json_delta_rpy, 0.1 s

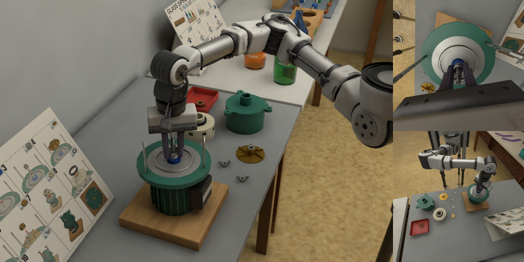R 684 142 196, 0 1 -100, 86 51 1, 22. Base. Camera 296 898 845, 33 -75 -57, -92 -39 -1

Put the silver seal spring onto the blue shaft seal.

{"arm": {"grip": 0.40}}
